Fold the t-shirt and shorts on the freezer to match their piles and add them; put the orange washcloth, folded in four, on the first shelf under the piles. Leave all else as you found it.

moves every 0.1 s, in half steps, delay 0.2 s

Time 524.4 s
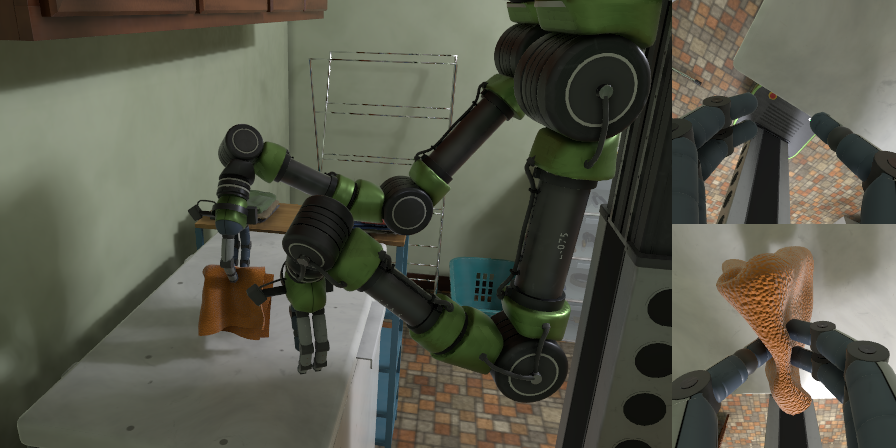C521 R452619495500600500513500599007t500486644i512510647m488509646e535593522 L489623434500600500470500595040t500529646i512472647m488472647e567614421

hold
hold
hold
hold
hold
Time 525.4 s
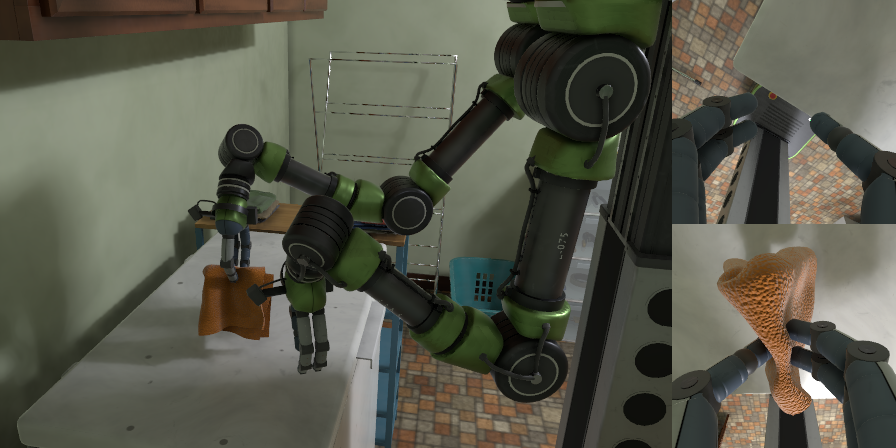C521 R452619495500600500513500599007t500486644i512510647m488509646e535593522 L489623434500600500470500595040t500529646i512472647m488472647e567614421

hold
hold
hold
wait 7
R502496502 L501500506501502506500t500502500i500498500m500498500
R502492502 L500500512504506513500t500511500i500489500m500489500
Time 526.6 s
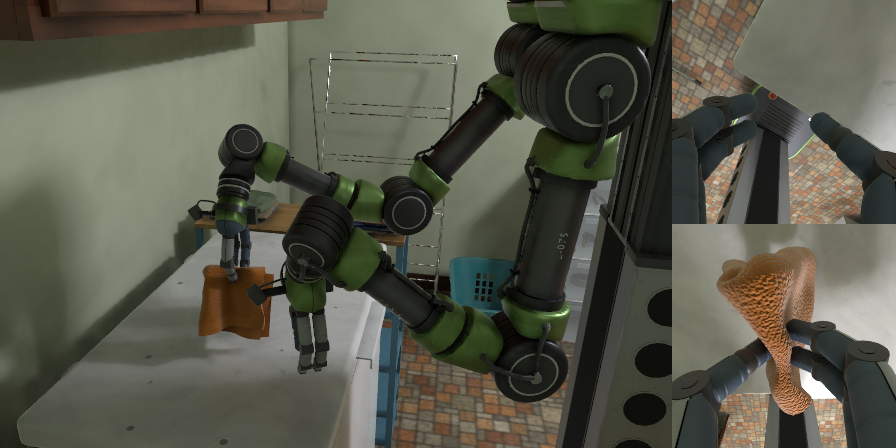C521 R452619495500600500513500599007t500486644i512510647m488509646e535593522 L489623434500600500470500595040t500529646i512472647m488472647e567614421

R503488504498502502500 L497502521505510521500t500519500i500481500m500481500
R503486504 L496502527507514529500t500525500i500475500m500475500
R503486504498504500500 L493504532507516533500t500521500i500479500m500478500
R503484504 L493504534508516535500
R503484504500504500500 L493504534508516535500
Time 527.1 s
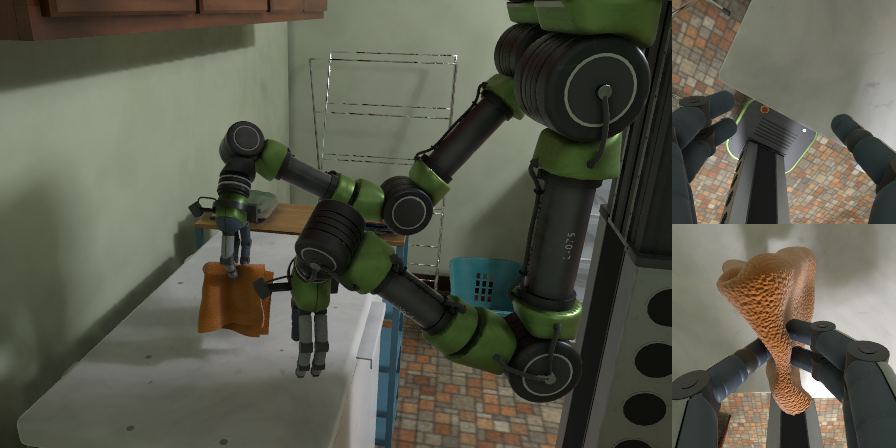C521 R452617495499600500514500599007t500486644i512509647m488509646e535593522 L487623438484599504478492597088t500553646i512448647m488448647e574614421

R502484502 L493504534508516535500
R502484502 L493504532510516535500
R502484502500502500500 L493506532510516535500
R503484504500504500500 L493506532510516535500
R503484504 L494506535508516535500
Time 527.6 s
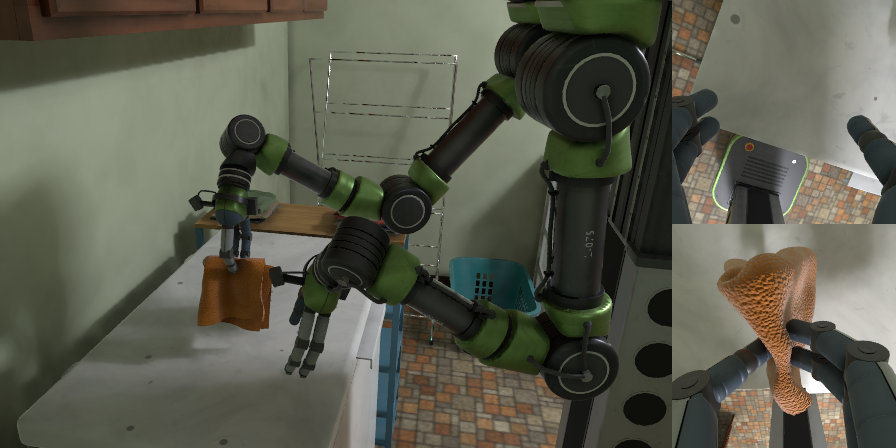C521 R452614496500600500516500599007t500486644i512509647m488509646e534592522 L484624446460591514493483598099t500559646i512443647m488442647e586613421

R503486504500504500500 L495510543506514536500
R503488504 L497514555504512536500
R503490504 L498518565502508538500
R503490504498502500500 L499518571502508538500
R503490504 L502520575500508538500
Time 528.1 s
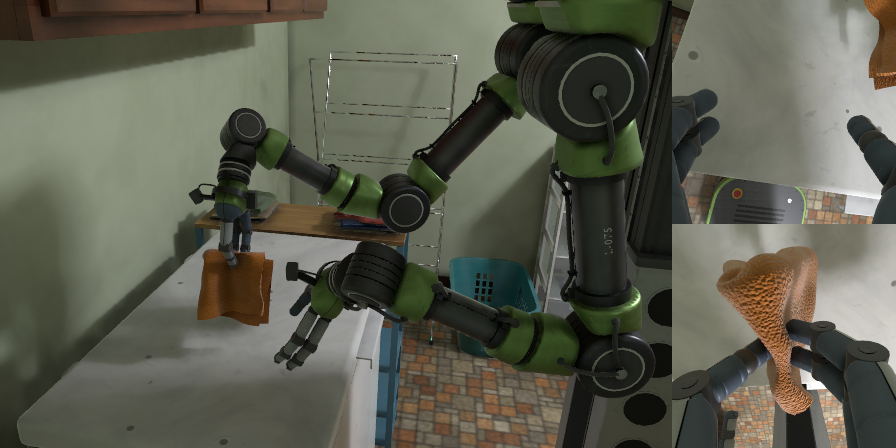C521 R452611496500600500518500598007t500486644i512509647m488509646e534592522 L482627458438575522509480597099t500559646i512443647m488442647e597610418

R505490503500504500500 L502520577500508538500
R505490503 L500520577500506538500
R502490502 L500520575500506538500
R502490502500502500500 L500522575500508538500
R503490504 L500520575500508538500
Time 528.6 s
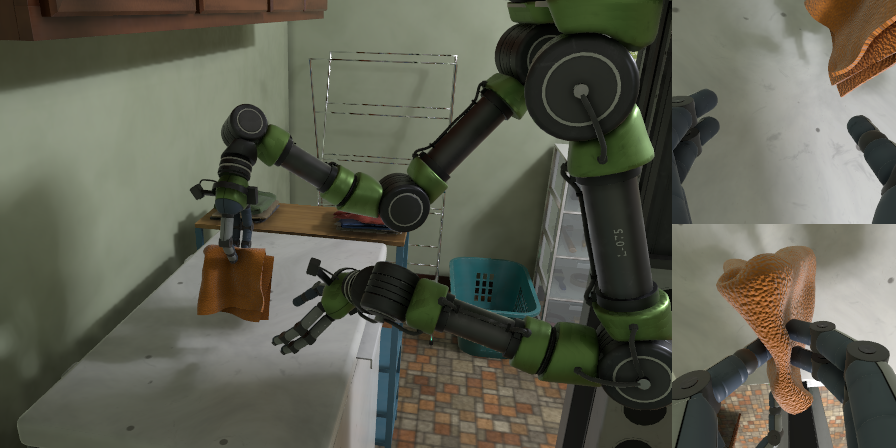C521 R453609497500600500520500598007t500486644i512509647m488509646e534592523 L481631473422557525519484597099t500559646i512443647m488442647e601608408

R503492504 L500518565501506532500
R503492504 L500512549502504526500
L503508528
hold
R502498500500502502500 L503500504500502502500
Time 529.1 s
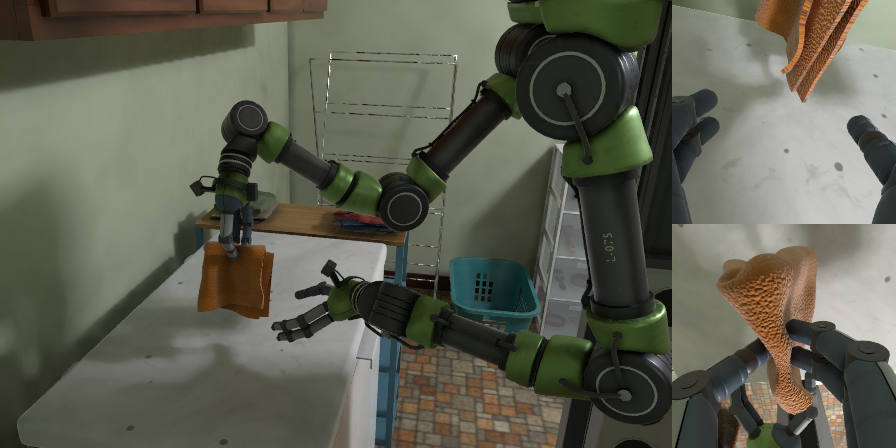C521 R453608497500600500521500598007t500486644i512509647m488509646e533591523 L480634485412538528526489596099t500559646i512443647m488442647e596609404

hold
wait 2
L502498502
hold
hold
L496500501
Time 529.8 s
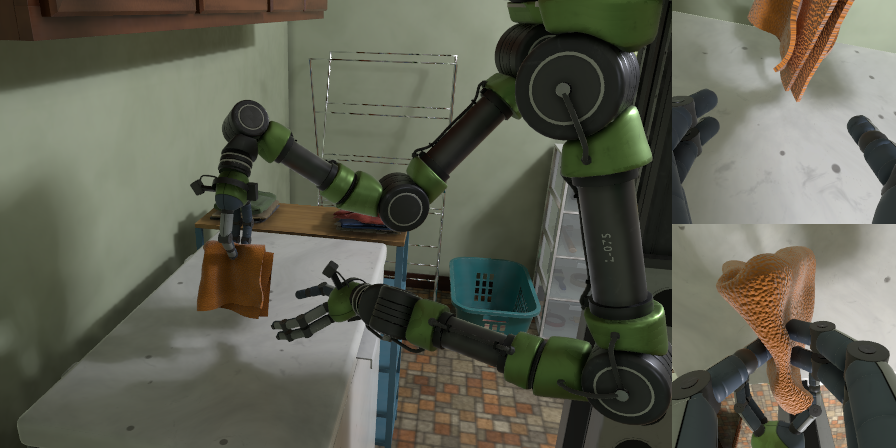C521 R453608497499600500522500598007t500486644i512509647m488509646e533591523 L480634486412537529527489596099t500559646i512443647m488442647e596609404

L488504502
L476508504
L470512505
L466514503
L464514504
L464514506
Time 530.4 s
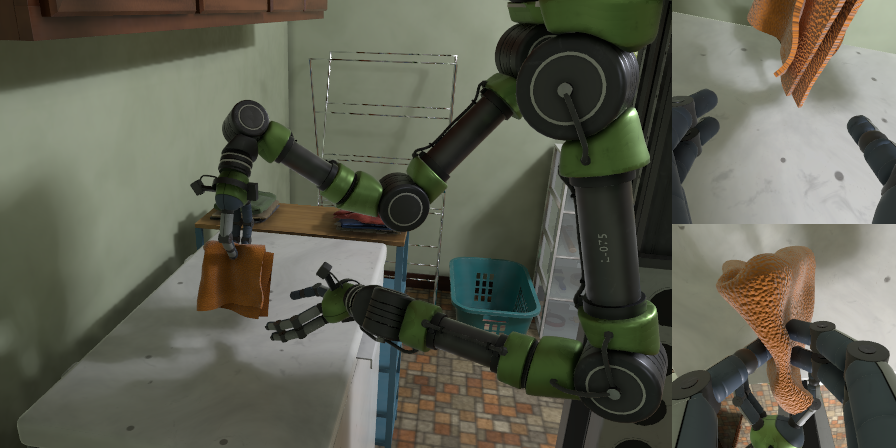C521 R453608497499600500522500598007t500486644i512509647m488509646e533591523 L476636486412537529527489596099t500559646i512443647m488442647e593610407

L464512506
L466510503
L464506500
L463506498
L463504496
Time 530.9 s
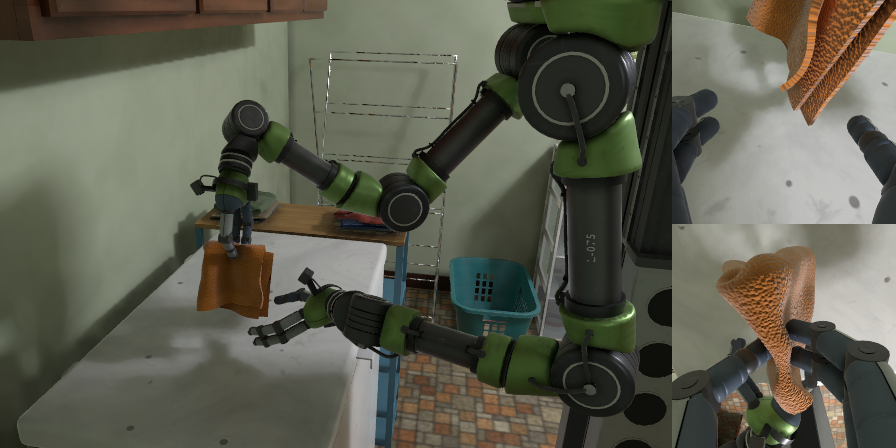C521 R453608497499600500522500598007t500486644i512509647m488509646e533592523 L468639487412537529527489596099t500559646i512443647m488442647e587612412

L471502484
L480498475
L486496466
L490494463
L490494461
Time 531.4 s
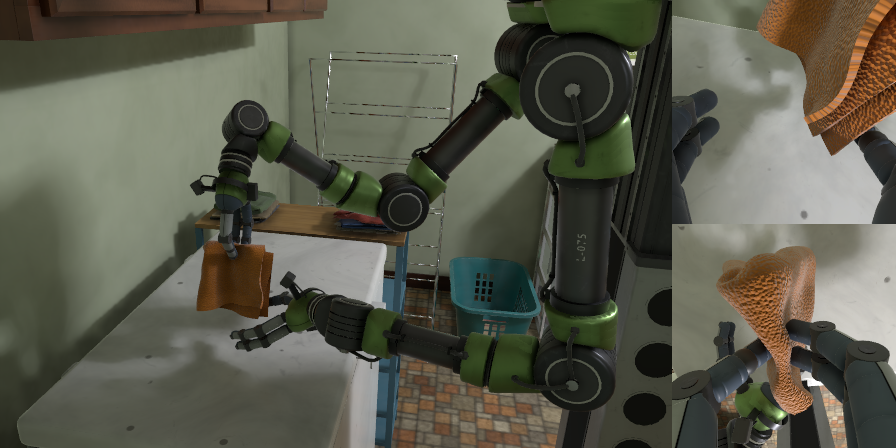C521 R453608497499600500522500598007t500486644i512509647m488509646e533592523 L460640483412537529527489596099t500559646i512443647m488442647e584613415

L488492461
L486490464
L486488464
L486488466
L488488465
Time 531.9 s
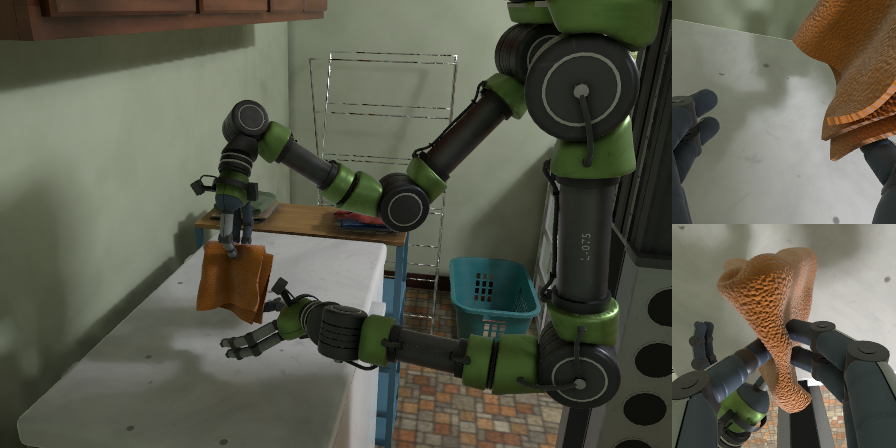C521 R453608497499600500522500598007t500486644i512509647m488509646e533592523 L458639476412537529527489596099t500559646i512443647m488442647e585613417

L489488471
L492490477
L496494487
hold
hold
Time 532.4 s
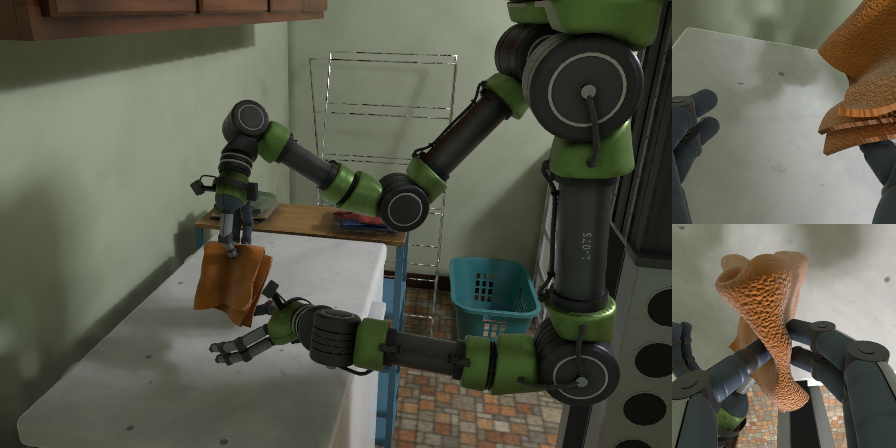C521 R453608497499600500522500598007t500486644i512509647m488509646e533592523 L455636469412537529527488596099t500559646i512443647m488442647e584613418

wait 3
L501494506
L500486510
L497476517500498498500
L495470521
L496468525
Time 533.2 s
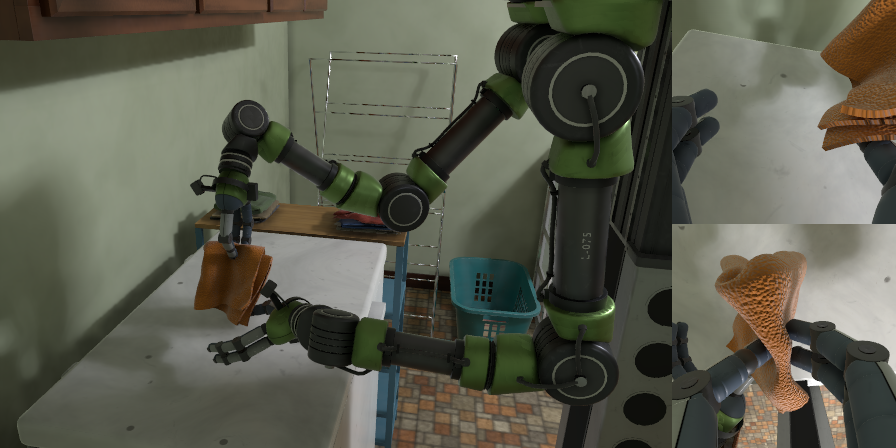C521 R453608497499600500522500598007t500486644i512509647m488509646e533592523 L455635470412537529527489596099t500559646i512443647m488442647e584613418

L498468527
L503470528
L505470530
L507474531
L508478535
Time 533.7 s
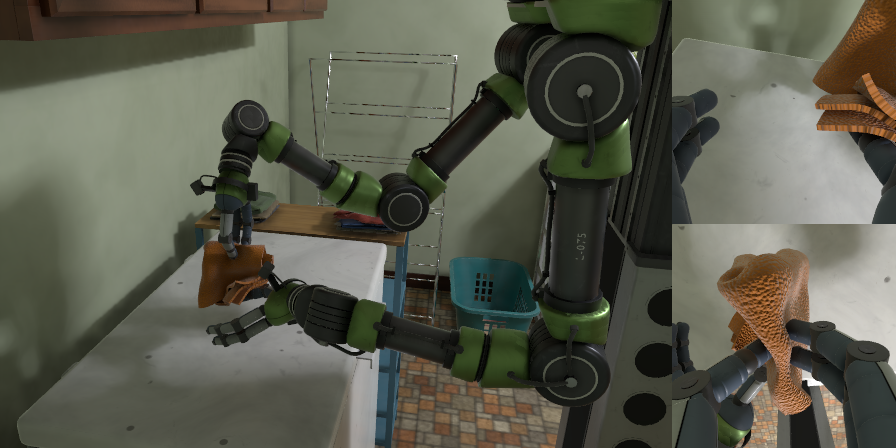C521 R453608497499600500522500598007t500486644i512509647m488509646e533592523 L454628476412538528525489596099t500559646i512443647m488442647e581613418

L510486537
L512494539
L514498538
L514500538
L511500533
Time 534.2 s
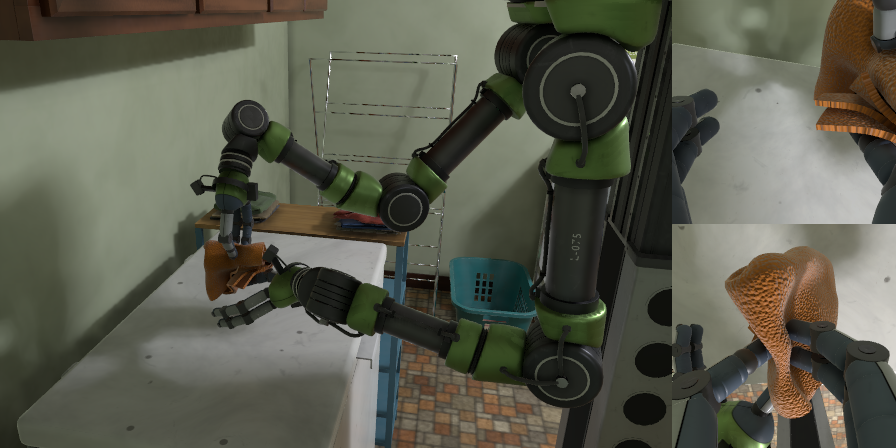C521 R453608497499600500522500598007t500486644i512509647m488509646e533592523 L455626483412538528525489596099t500559646i512443647m488442647e580613417

L510500527
hold
hold
hold
hold
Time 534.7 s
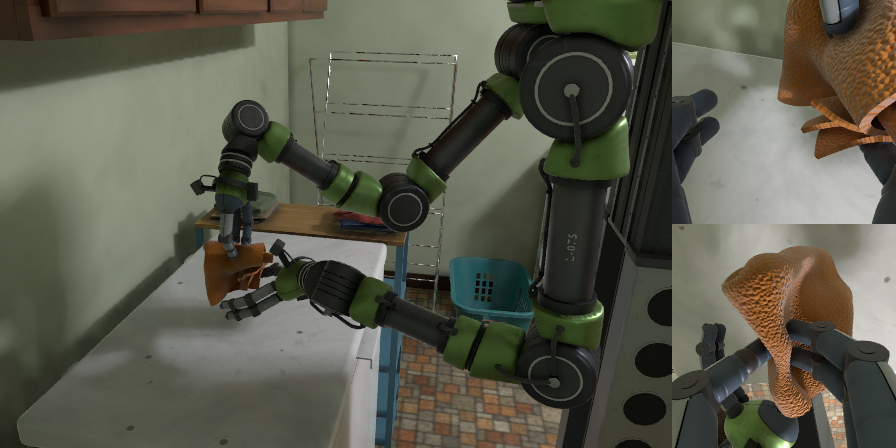C521 R453608497499600500522500598007t500486644i512509647m488509646e533592523 L457626489412538528526489596099t500559646i512443647m488442647e579613417

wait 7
L502498502
hold
hold
L505504503
L507510505
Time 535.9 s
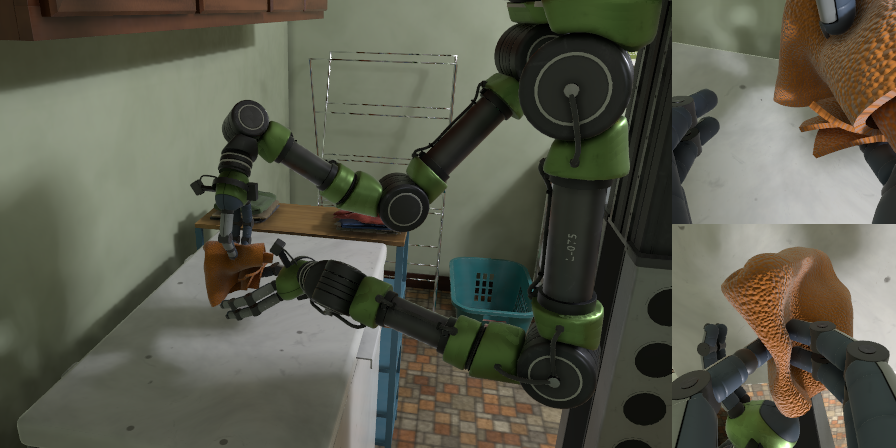C521 R453608497499600500522500598007t500486644i512509647m488509646e533592523 L457626489412538528526488596099t500559646i512443647m488442647e579613417

L511520508500502502500
L514526512
L514532514
L516532514
L517532507
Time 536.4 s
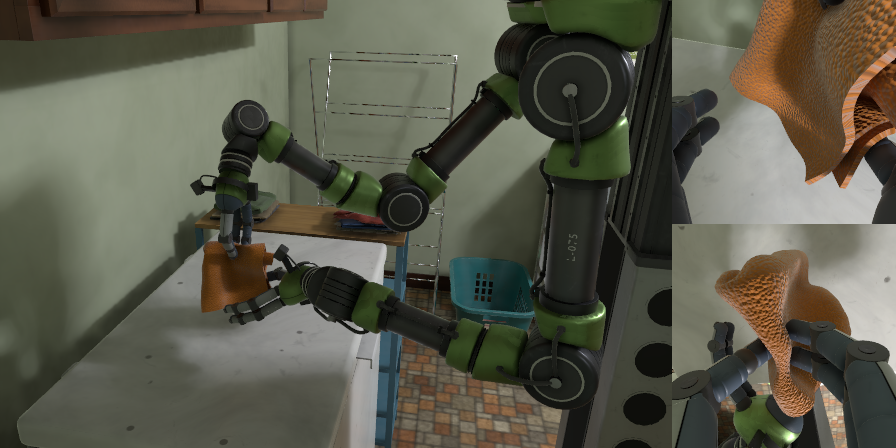C521 R453608497499600500522500598007t500486644i512509647m488509646e533592523 L459631491412537529526488596099t500559646i512443647m488442647e580613417

L519532503
L518532499
L520532499
L520532499
L520532499
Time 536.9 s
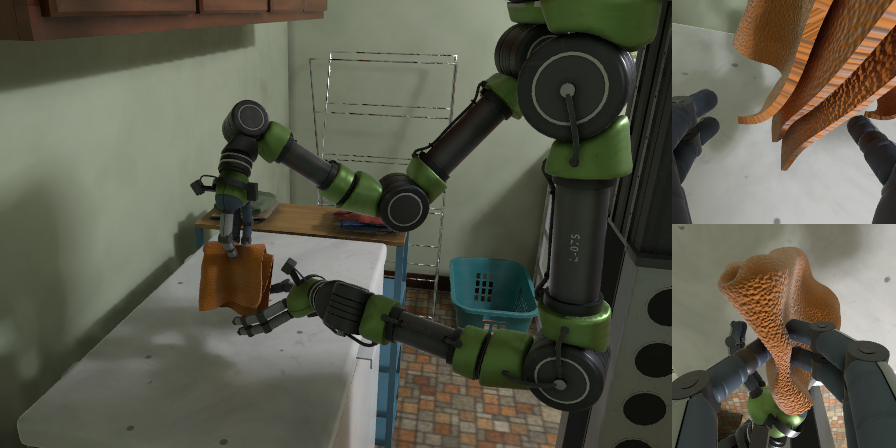C521 R453608497499600500522500598007t500486644i512509647m488509646e533592523 L462638492412537529526489596099t500559646i512443647m488442647e581613415

L524526496
L527520494
L533514493
L535510490
L537510490
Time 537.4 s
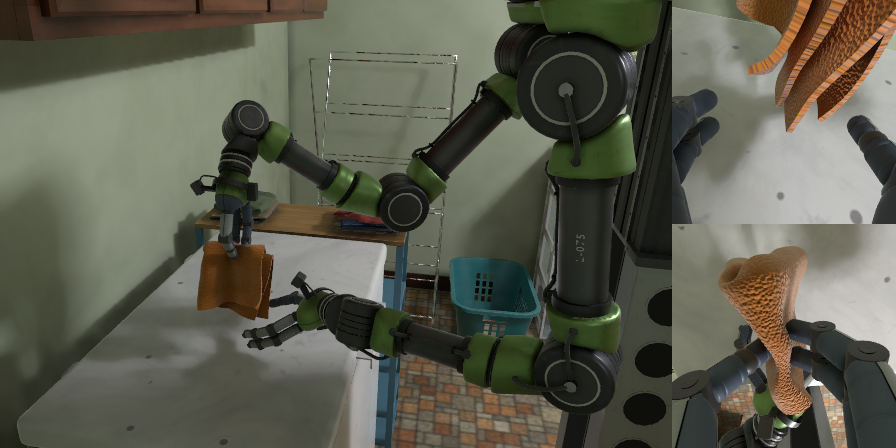C521 R453608497499600500522500598007t500486644i512509647m488509646e533592523 L467643491412537529527489596099t500559646i512443647m488442647e585612413

L537510490
L531508493
L523506494
L514502498
hold
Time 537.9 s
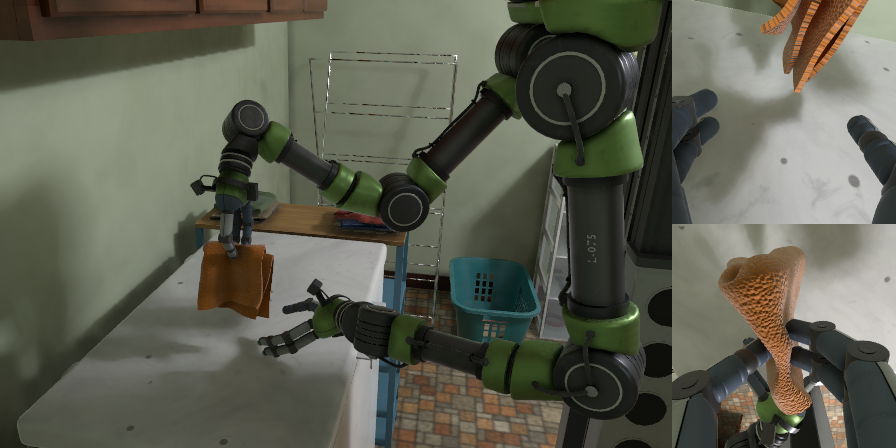C521 R453608497499600500522500598007t500486644i512509647m488509646e533592523 L474646489412537529526489596099t500559646i512443647m488442647e590611409

hold
hold
hold
hold
hold
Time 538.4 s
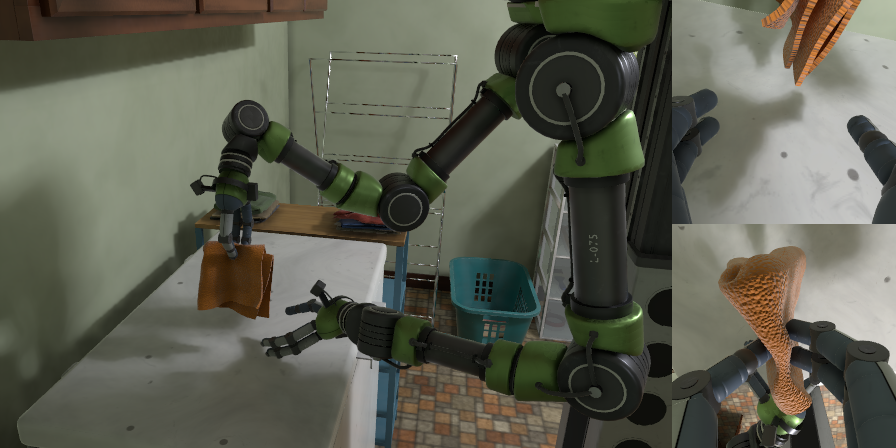C521 R453608497499600500522500598007t500486644i512509647m488509646e533592523 L475646489412537529527489596099t500559646i512443647m488442647e590611408

hold
R499500504502496502500 L501498494
R495500507509490505500 L500496486
R488502512516482510500 L498494476
R482502515523478515500 L497492470
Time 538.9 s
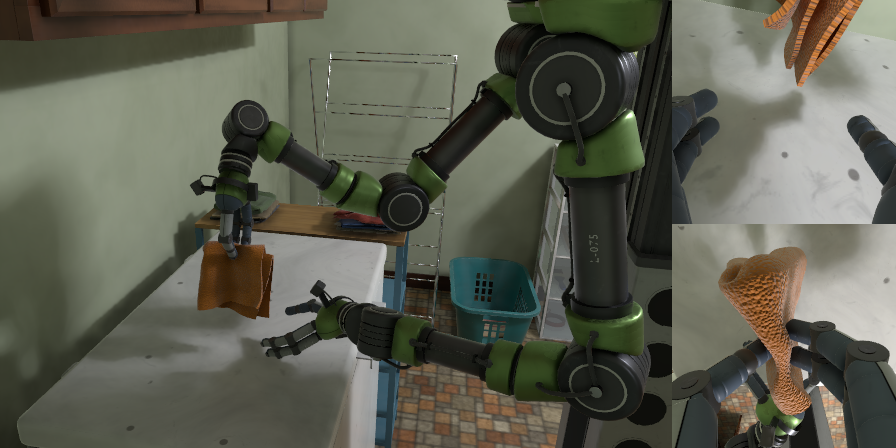C521 R452608498498600501519499598007t500486644i512509647m488509646e533591523 L475646488412537529526488596099t500559646i512443647m488442647e591611408

R479502518525474516500 L497490466
R479502518525474516500 L497490466
R479504520525474516500 L496492464
R479506520527474516500 L496492464
R479506520527472518500 L494490464
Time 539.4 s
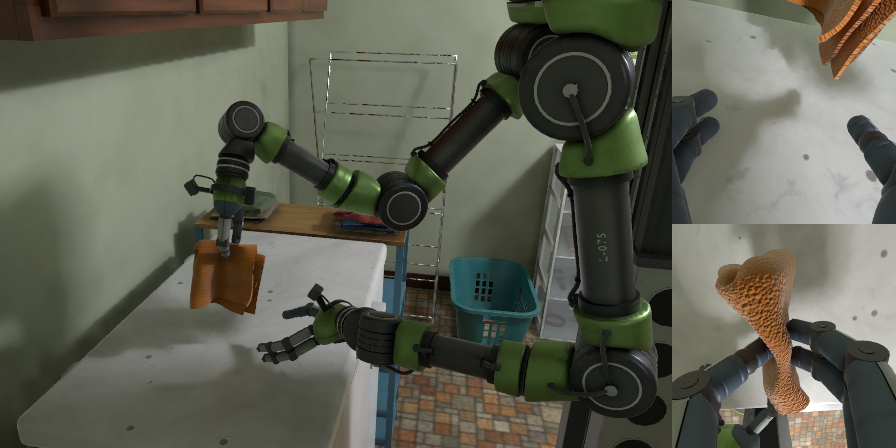C521 R446609502484597519501481598007t500486644i512510647m488510646e532590520 L473644480412537529527488596099t500559646i512443647m488442647e594610409

R479504520527472518500 L494490464
R479504520527472518500 L494490464
R481502519527474516500 L497492466
R492500515527474516500 L497492470
R506496509525474516500 L496492476
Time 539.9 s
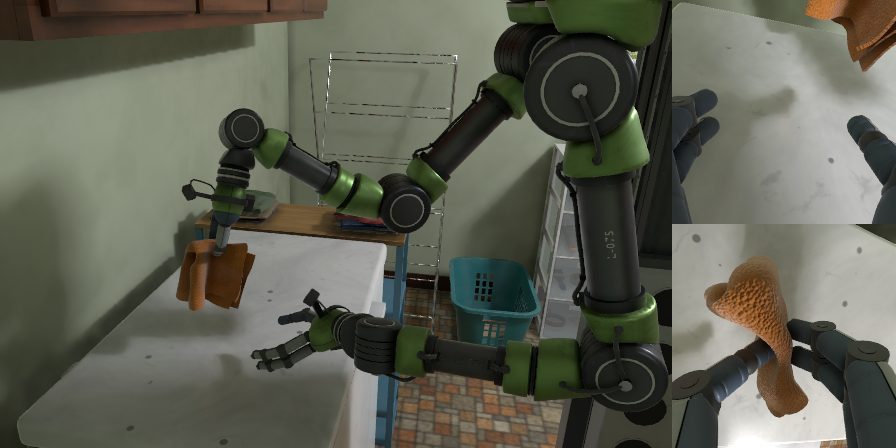C521 R441610507468589532486463592007t500486644i512510647m488510646e533591519 L472642473412537529527488596099t500559646i512443647m488442647e598610412

R519494505525474516500 L495492481
R523492502527474516500 L495492483
R525492502527472516500 L495492483
R523492502527472516500 L495492483
R525494502527474516500 L495492483
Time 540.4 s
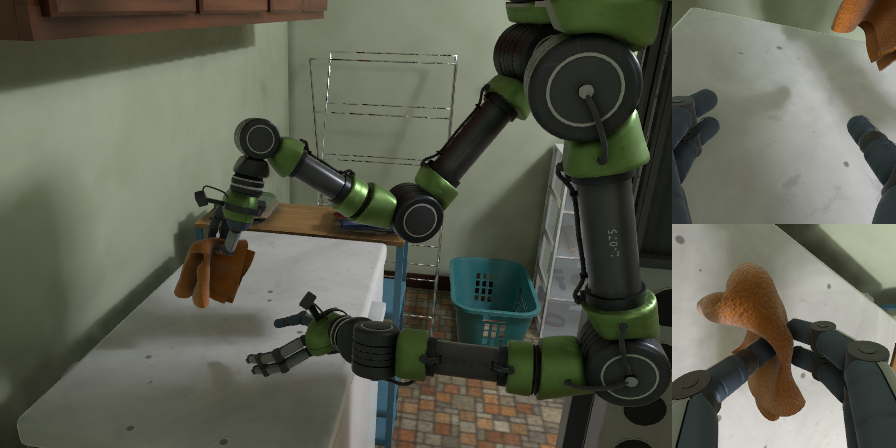C521 R444609508449576540474442577006t500487644i512510647m488510646e541596517 L471641468412537529527488596099t500559646i512443647m488442647e598609414

R523494504527474516500t500516493 L495492483
R523492504527474516500 L495492483
R523492504527474516500 L495492483
R525492504525474518500 L495492483
R525492504525474518500 L495490483
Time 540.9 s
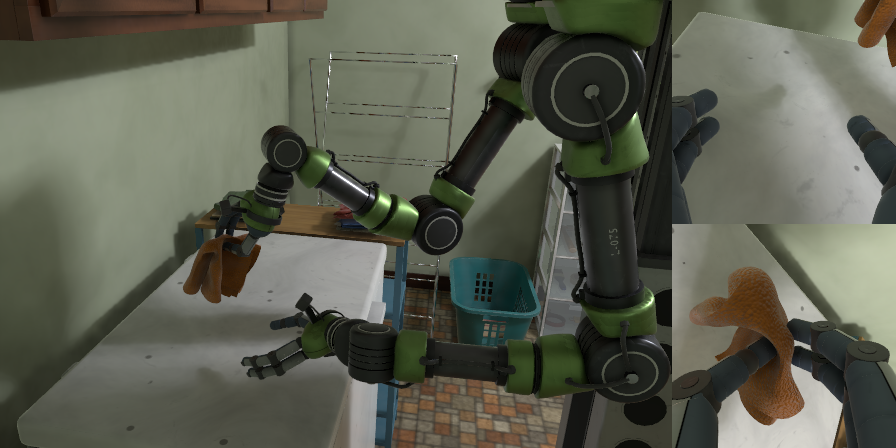C521 R448607509434562542469426560006t500487644i512510647m488510646e551602517 L469639464412537529527488596099t500559646i512443647m488442647e598610416

R523492502527472516500 L495490483
R523492504527474516500 L495492483
R523494504527474516500 L495492483
R523494504525474518500 L493492483
R523492504527474518500 L495492483
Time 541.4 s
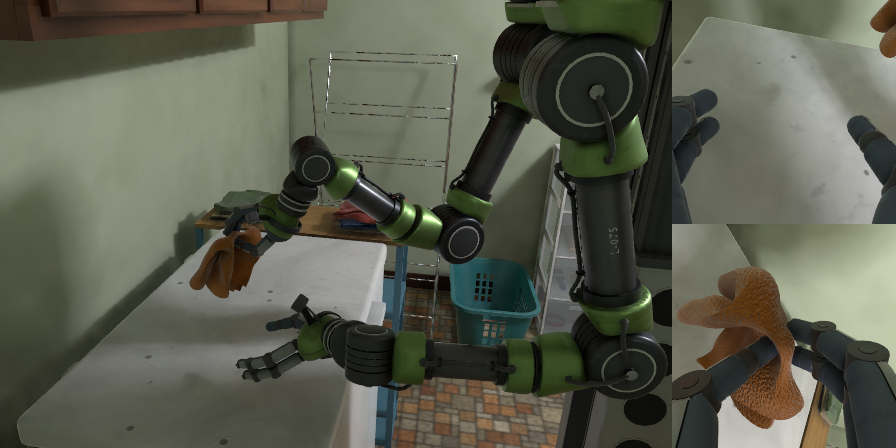C521 R452605509419545538469413538006t500487644i512510647m488510646e563608519 L468638460412537529527488596099t500559646i512443647m488442647e598610418

R523492504527474516500 L495492483
R523492504527474516500 L495492483
R521494505525474516500 L495492483
R519496505523478515500 L495494485
R515496504518482511500 L498494488
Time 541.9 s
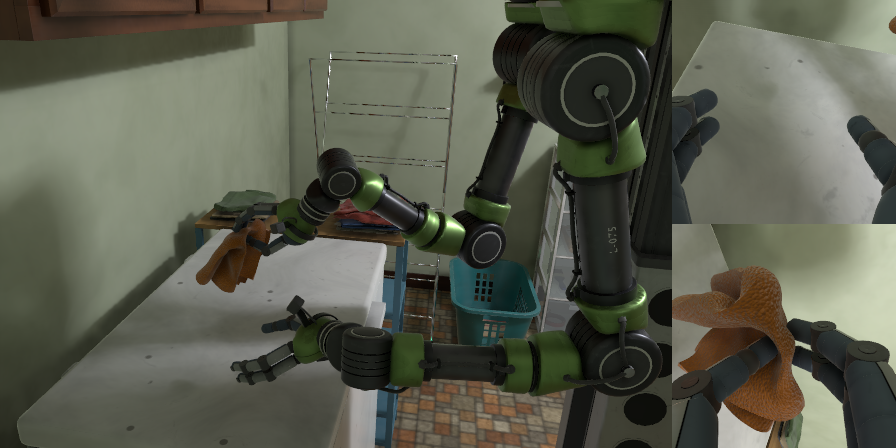C521 R456604510408528527475404514006t500487643i512510647m488510646e575612523 L466636456412537529527488596099t500559646i512443647m488442647e597610420

R511496502
hold
hold
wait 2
L502498500
hold
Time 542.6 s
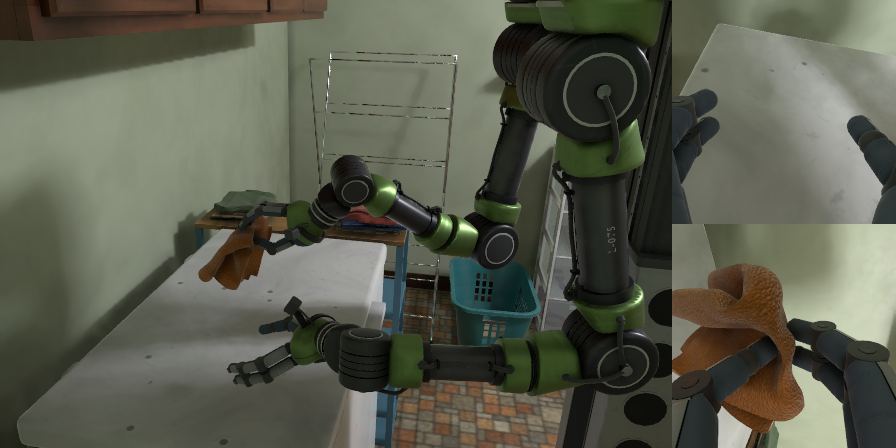C521 R458603510405521522479402505006t500488643i512510647m488510646e580613524 L466636455412537529527489596099t500559646i512443647m488442647e597610421

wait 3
B499498500
B497494500
B494486500
B491478500
B488470500
B485464500
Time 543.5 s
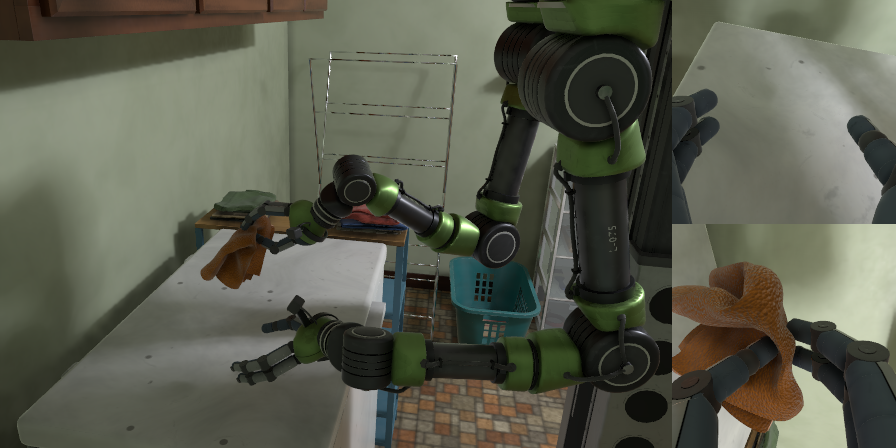C521 R460603514405522522479402504006t500488643i512510647m488510646e583613529 L469636458412537529527488596099t500559646i512443647m488442647e600610425

B482457500
B479452500
B477447500
B475442500
B473438500
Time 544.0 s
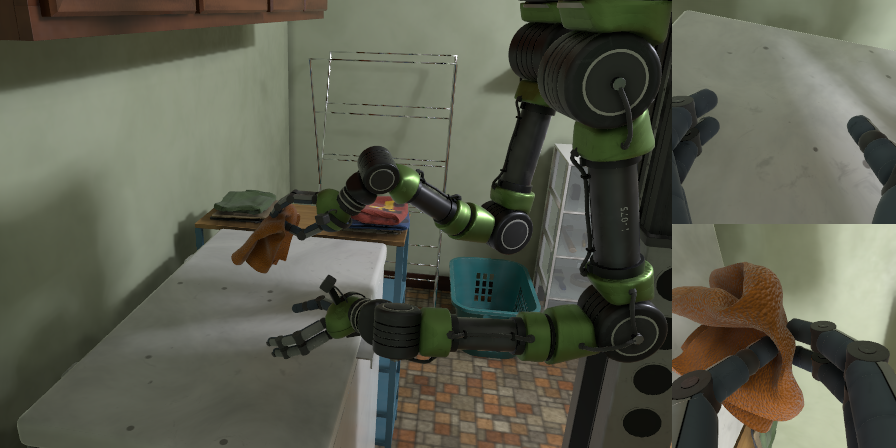C521 R475603535405522522479402505006t500488643i512510647m488510646e597613549 L483636479412537529527488596099t500559646i512443647m488442647e614610446

B472435500
B471433500
B471432500
B471431500
B471432500
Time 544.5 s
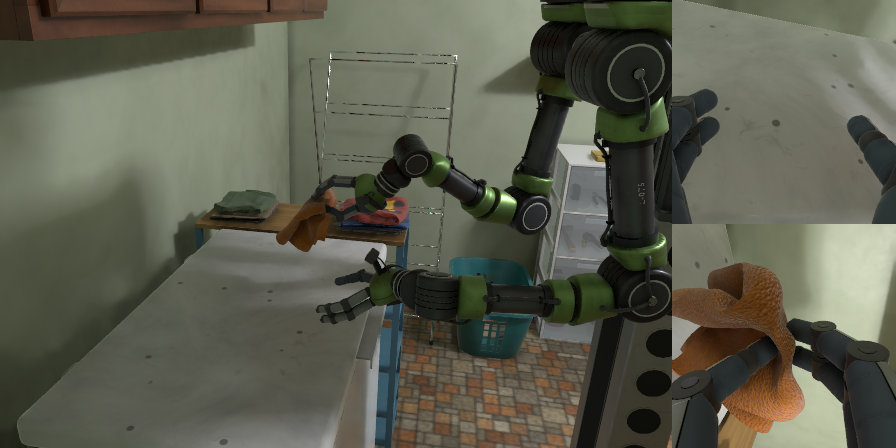C521 R498603568405521522479402505006t500488643i512510647m488510646e618613579 L507636512412537529527489596099t500559646i512443647m488442647e635610476

B471433500
B472435500
B473437500
B475442500
B477446499
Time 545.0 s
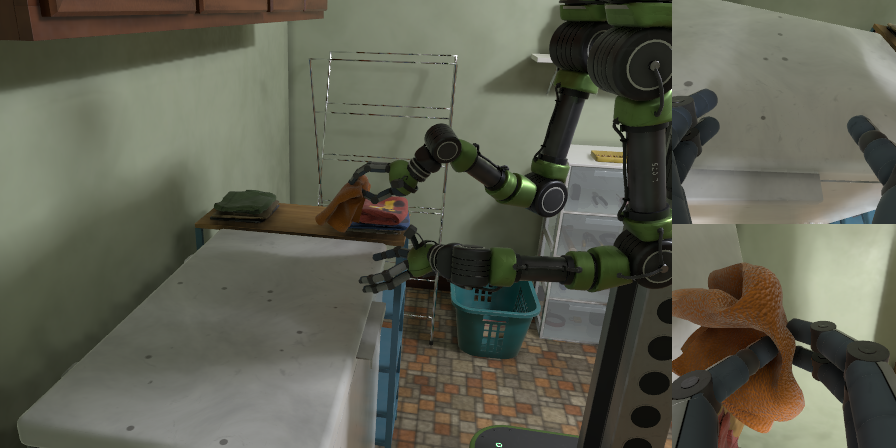C521 R518603596405521522479402505006t500488643i512510647m488510646e640613610 L526636540412537529526489596099t500559646i512443647m488442647e657610506

B479451499
B482457500
B485464500
B487471500
L499502496500500500500 B490477500
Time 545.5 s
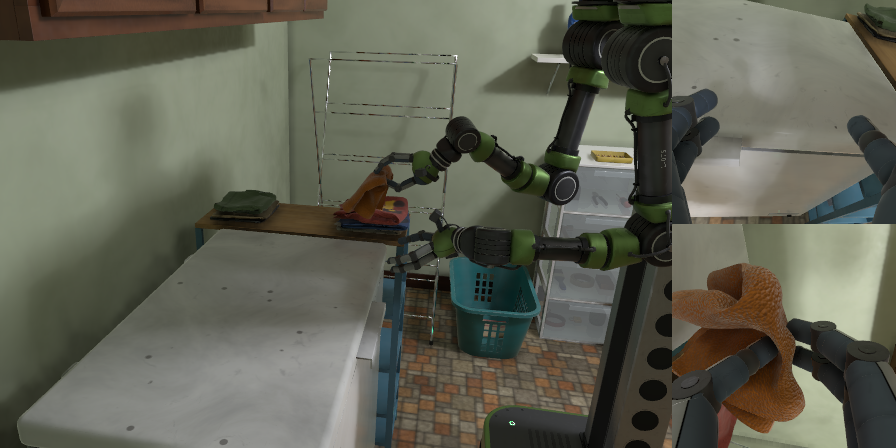C521 R534603620405521522479402505006t500488643i512510647m488510646e655613631 L542635564412537529527489596099t500559646i512443647m488442647e672610528

B493485500
B497492500
hold
hold
hold
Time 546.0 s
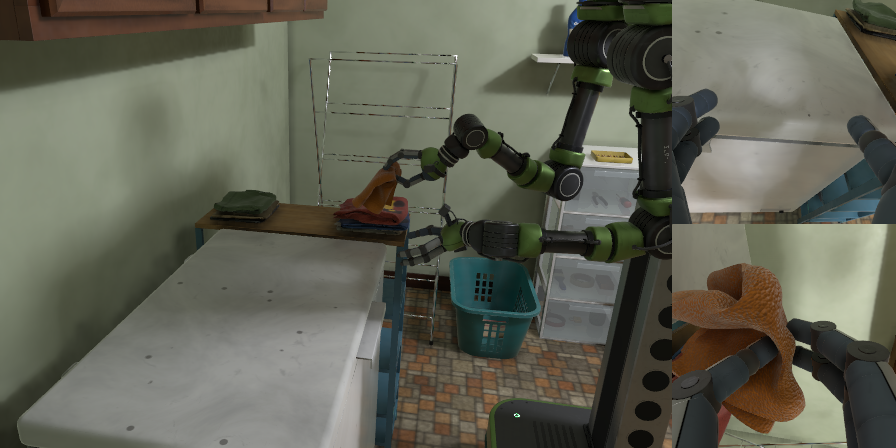C521 R538603624405521522479402505006t500488643i512510647m488510646e660613638 L546636568412537529527489596099t500559646i512443647m488442647e676610534

hold
hold
hold
hold
hold
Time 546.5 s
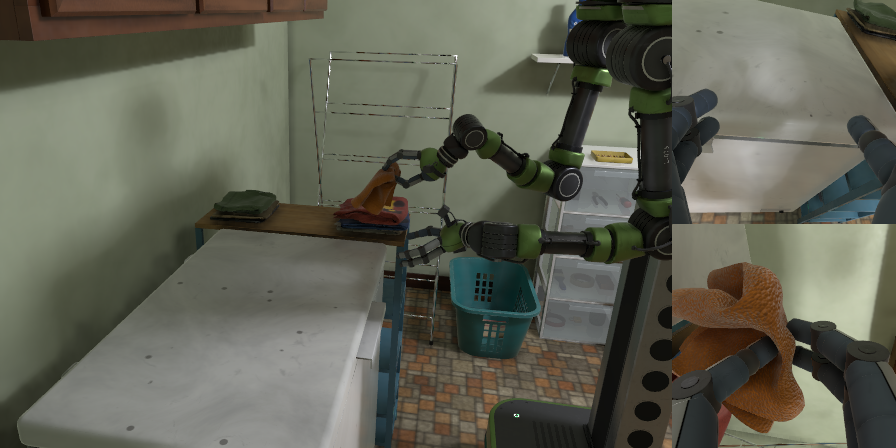C521 R537603624405521522479402505006t500488643i512510647m488510646e660613638 L546636568412537529527489596099t500559646i512443647m488442647e676610534

R518502499500500498500 L507506503500502502500
R540504500499500494500 L515512508500506502500
R571506501498500488500 L529522514501510504500
R591508501497500484500 L537530518499512504500
R603510499495500483500 L542534522499514506500
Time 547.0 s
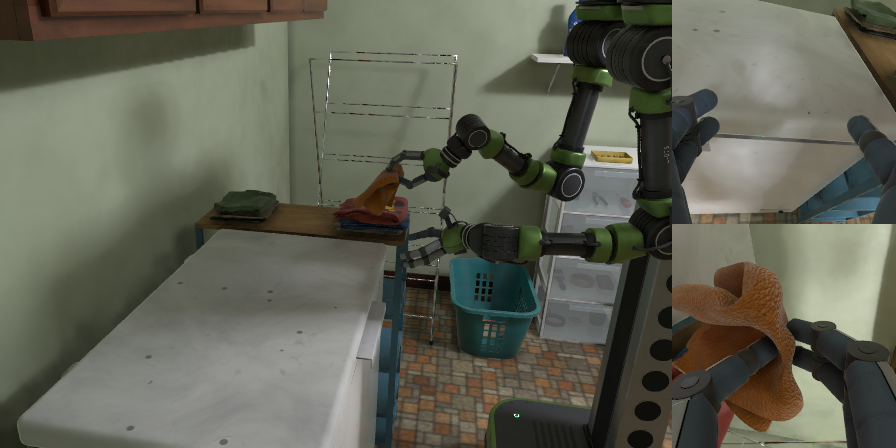C521 R543604624406525522476403505006t500487643i512510647m488510646e663613639 L547638569412536531529489595099t500559646i512443647m488442647e677610534

R605512499495500483500 L542536522499514506500
R605512499495498481500 L540536522501514506500
R604516501497498482500 L540538522501514504500
R590528516498500486500 L538538524501516506500
R574546533 L537542526501518506500
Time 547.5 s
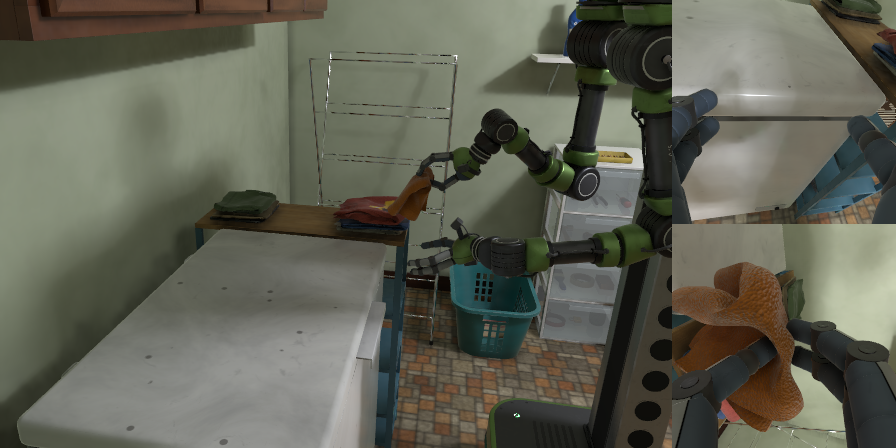C521 R565607624410538520463408508006t500487644i512510647m488510646e677614644 L556646574414533540539491591099t500559646i512443647m488442647e681609534

R557560550 L535544529499518506500
R546570559500500500500 L534546533499518506500
R541574562500500502500 L532546533499518506500
R541578562501500504500 L532546533501520508500
R541576562 L531546531501520508500
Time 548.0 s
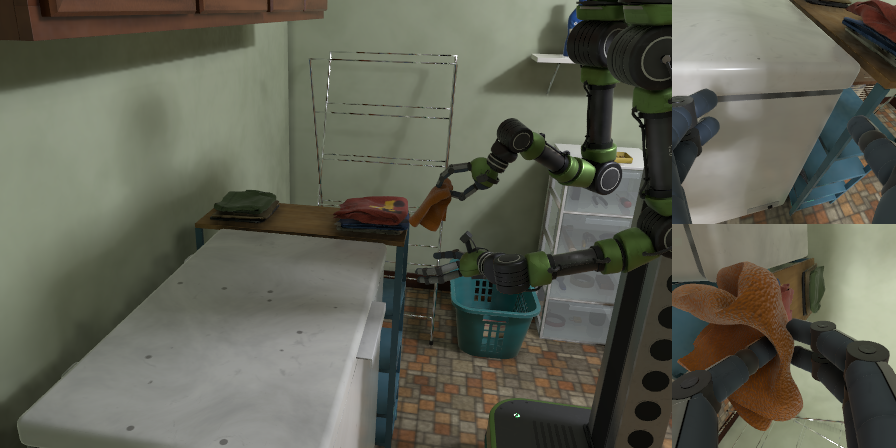C521 R579622635411541520461409509006t500487644i512510647m488510646e697610651 L564656582420528552553493585099t500559646i512443647m488442647e680609533

R542576562501500504500 L533548531499520508500
R541576564503500504500 L532548533499518506500
R540578560503500504500 L532546533499518506500
R529584552503500506500 L527540532501516504500
R516592538502500510500 L525534528499514504500
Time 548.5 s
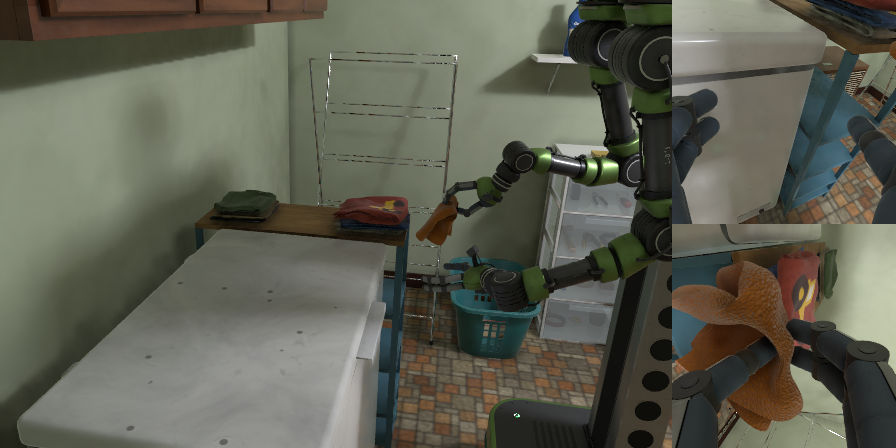C521 R586637648410538520463407508006t500487644i512510647m488510646e716604647 L570666588425524562563496577099t500559646i512443647m488442647e675610532

R507600529502500512500 L521528527499510504500
R502604524502500512500 L521526527499508504500
R502604524504500512500 L521526529500508502500
R500604524504500513500 L521526529500508502500
R502604524504500513500 L519526527500510502500
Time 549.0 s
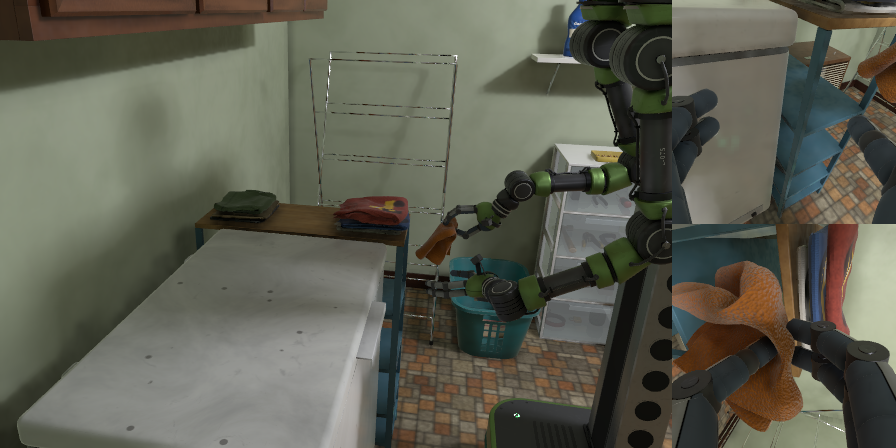C521 R588660655407529521471404507006t500487644i512510647m488510646e718603640 L576673596430522568570499571099t500559646i512443647m488442647e672611530

R500600522502500512500 L518524525500508502500
R501586518502500510500 L516522522500508502500
R500566514503500508500 L513516518
R501538508 L508508511500504502500
R501516504
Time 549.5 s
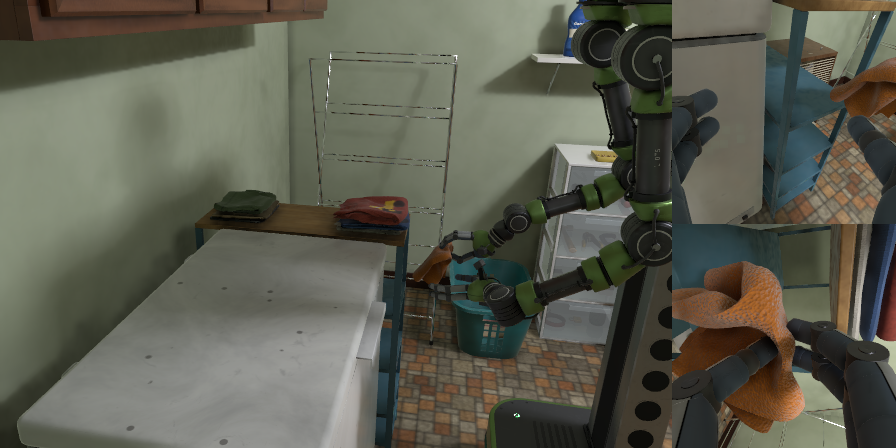C521 R588678659405521521479402505006t500488643i512510647m488510646e711606636 L579678600434521572573500568099t500559646i512443647m488442647e668612529

R500502502500500500500
R502500500
hold
hold
hold
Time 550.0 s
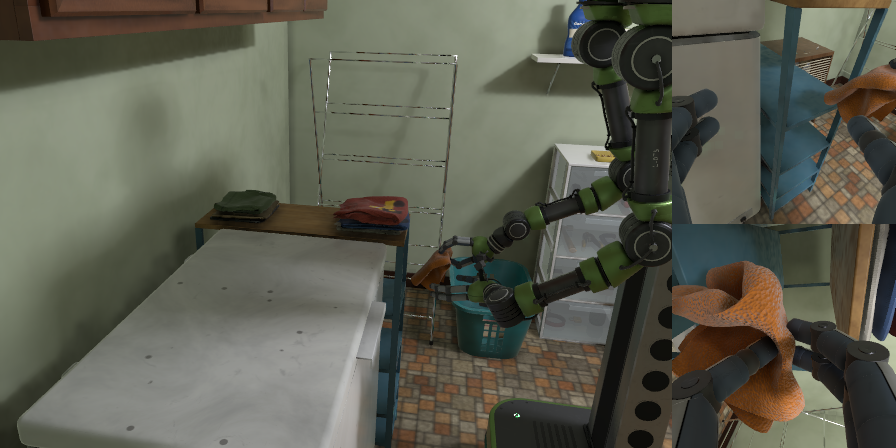C521 R588681660405521522480402505006t500488643i512510647m488510646e710606636 L580678601434520573574500567099t500559646i512443647m488442647e667612529

hold
hold
R500500500 L500500498
R498500498
hold
hold
L500500500
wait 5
R498502502506500501500
R495504505514498500500
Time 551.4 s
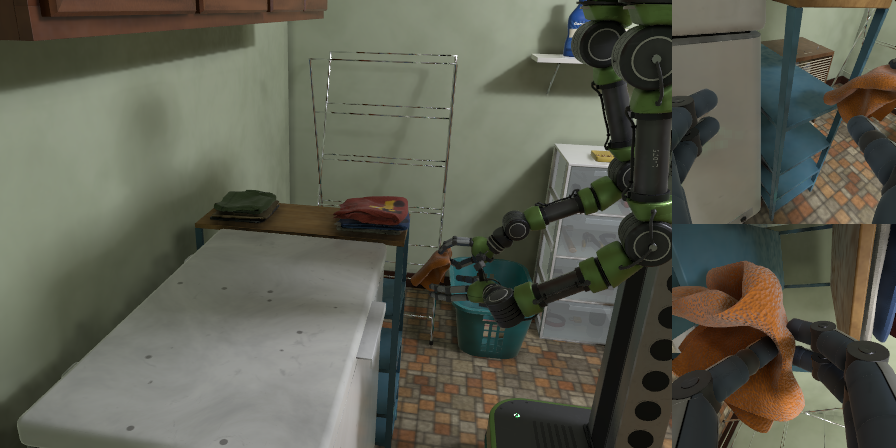C521 R588681660405521522480402505006t500488643i512510647m488510646e710606636 L579678601434520573574500567099t500559646i512443647m488442647e667612529

R487506506524498500500
R481506507533498501500
R479506507537498502500
R479508509537498502500
R479508509536496500500
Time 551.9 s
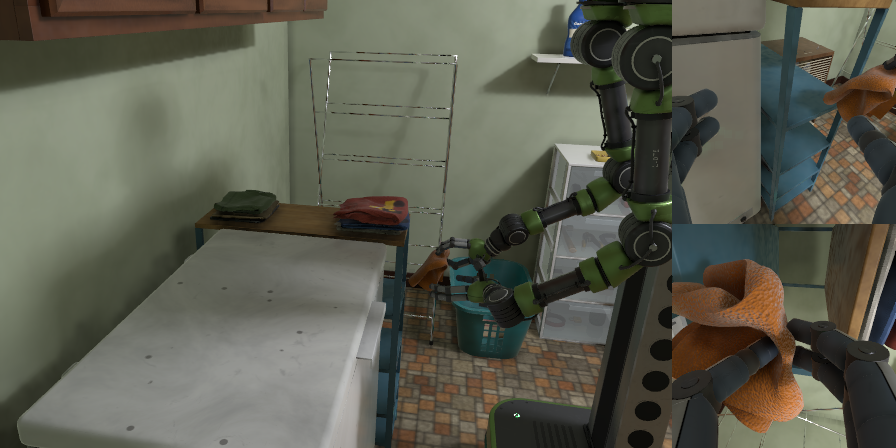C521 R585682661404516524480403487006t500488643i512510647m488510646e706608640 L579678601434521573574500567099t500559646i512443647m488442647e667612529

R479508509538496500500
R479508509538498500500
R479508509539498502500
R483506509533498501500
R487504506526498500500
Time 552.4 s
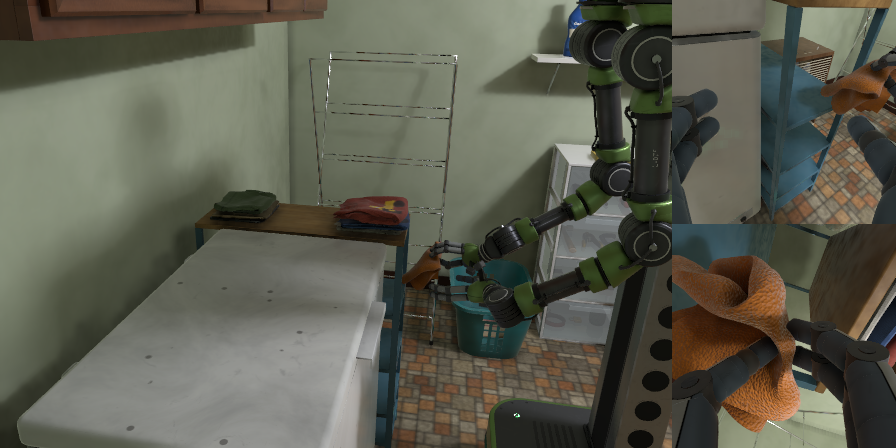C521 R580684664404508525482411458006t500488643i512510647m488510646e699610643 L579678601434521573574500567099t500559646i512443647m488442647e667612529

hold
hold
hold
hold
hold
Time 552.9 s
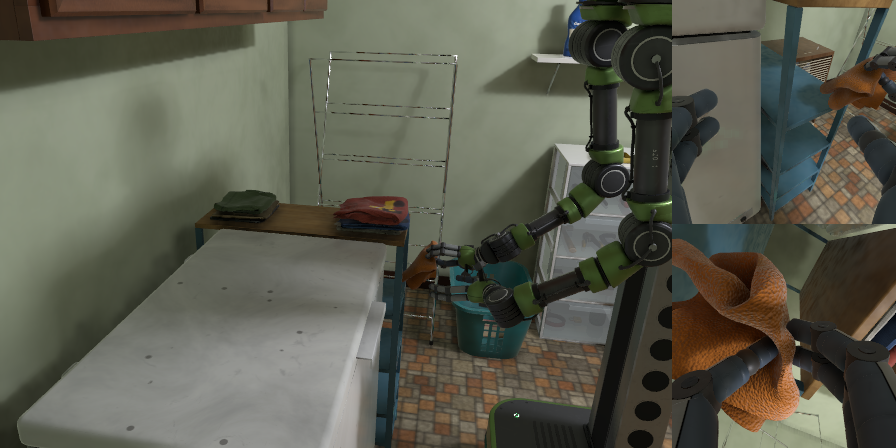C521 R578685664403506525482415450006t500488643i512510647m488510646e695611643 L579678601434521573574500567099t500559646i512443647m488442647e667612529

hold
hold
hold
hold
hold
